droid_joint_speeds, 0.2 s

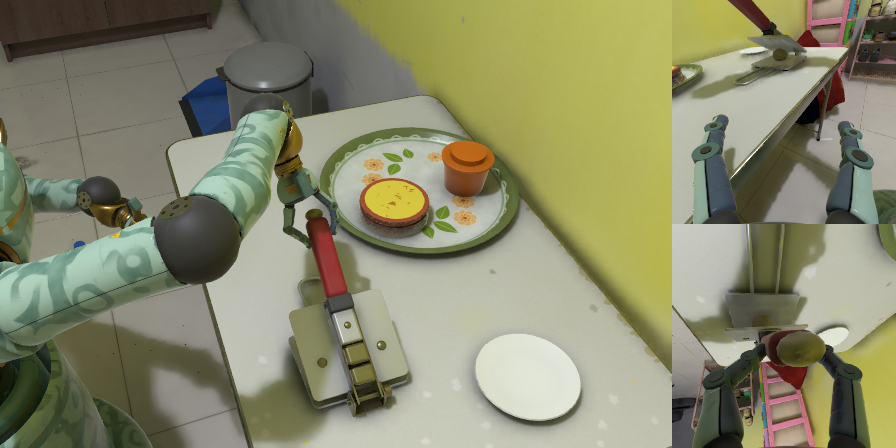R joints 136 20 -108 88 88 -99 54, 534 -99 149, 24 -44 -87, 97 19 18, 26, tips 0 -18 96, 0 19 97. L joints 2 43 -14 144 61 -31 55, 355 49 36, 54 -82 -19, -84 -52 -16, 83, tips 0 50 96, 0 -49 97. Torso joints 22. Camera 304 -750 795, 27 69 -67, 93 -36 1

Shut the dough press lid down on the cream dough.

[-0.24, -0.21, -0.03, -0.11, -0.06, 0.08, 0.05, 0.87, 0.000, 0.000, 0.000, 0.000, -0.005, -0.003, 0.00, 0.00, 0.00, 0.00, 0.00, 0.00, 0.00, 0.00, 0.000, 0.000, 0.000, 0.000, 0.000, 0.000, 0.000]
